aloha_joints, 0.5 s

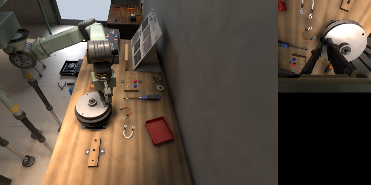R joints -10 107 76 92 72 103 -5, 624 -323 119, 0 0 -100, -99 -15 0, 14. Torso joints 594. Camera 649 -766 636, 18 66 -73, 98 -19 7
[-0.166, 1.866, 1.328, 1.607, 1.263, 1.792, -0.091, 0.12, 0.594]

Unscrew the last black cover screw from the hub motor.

[-0.152, 1.850, 1.319, 1.584, 1.282, 1.806, 1.120, 0.12, 0.594]
